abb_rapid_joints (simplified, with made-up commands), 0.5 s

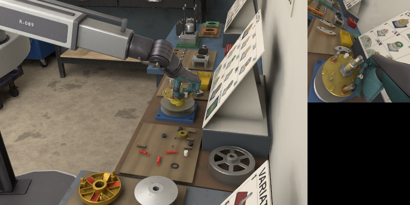R joints 9 75 135 33 -50 -59, 721 -16 82, 1 0 -100, 83 56 1, 0, tips 18 35 104, 19 59 104, 7 33 78, -8 30 70, -18 31 62. Torso joints 702. Base. Camera 625 -1052 660, -2 87 -50, 100 0 -4
MoveAbsJ [9.0,74.8,135.0,32.7,-50.3,-59.0], v10, fine, tool0;
g_MoveTo 0.0;
Set_thumb [17.8,35.0,104.1];
Set_index [18.9,59.3,103.8];
Set_middle [6.7,33.4,77.8];
Set_ring [-7.8,29.6,70.0];
Set_little [-17.6,30.8,61.7];
Set_torso [702.2];
Set_base [0.0,0.0,0.0];

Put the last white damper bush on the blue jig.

MoveAbsJ [9.0,74.9,135.2,32.7,-50.4,-59.0], v10, fine, tool0;
g_MoveTo 4.2;
Set_thumb [17.8,30.4,104.6];
Set_index [17.9,64.5,104.8];
Set_middle [6.8,34.8,84.3];
Set_ring [-8.8,30.1,76.1];
Set_little [-17.7,31.8,68.2];
